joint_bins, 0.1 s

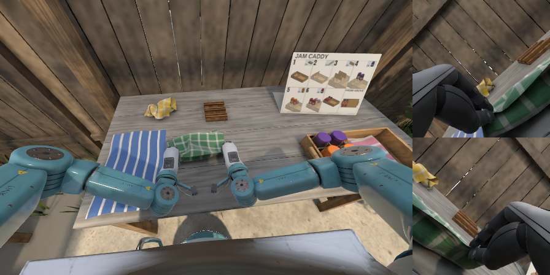R joints 56 33 -109 112 -33 -87 110, 456 -109 860, 60 1 -80, 80 1 60, 0, tips 14 35 124, 21 48 125, 4 48 125. L joints 66 24 -122 111 -24 -97 119, 451 92 860, 60 1 -80, -80 -2 -60, 0, tips 16 -36 124, 21 -46 124, 3 -44 124. Torso joints 347. Base. Camera 129 -6 1395, 60 -5 -80, -8 -100 0

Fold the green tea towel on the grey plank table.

125 128 126 129 124 125 129 0 128 128 128 128 128 128 128 128 128 121 130 131 129 122 126 125 0 128 128 128 128 128 128 128 128 128 128 128 128 128
